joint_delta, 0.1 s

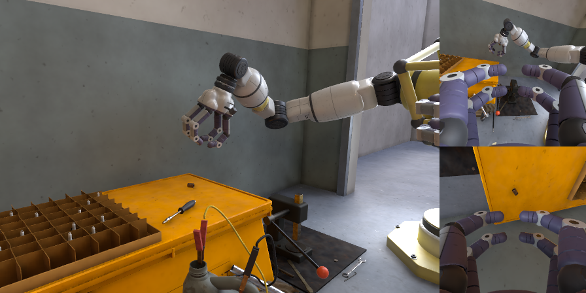R joints 80 54 -36 96 52 -106 12, 891 -654 458, 33 -21 -92, 94 18 30, 33, tips 29 -31 211, 29 28 211, -29 28 211, -29 -28 211. L joints 50 21 -8 121 -80 75 -111, 667 66 621, 5 -100 -7, -98 -6 18, 33, tips 29 32 211, 29 -26 211, -29 -26 211, -29 26 211. Torso joints 75. Camera 1464 440 675, -51 -84 -18, -85 52 1

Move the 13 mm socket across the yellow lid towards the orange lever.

R565432420362482464341499t500499501i500498499m500498499r500502500 L499500501501500499500493t500496499i500504499m500504499r500496499
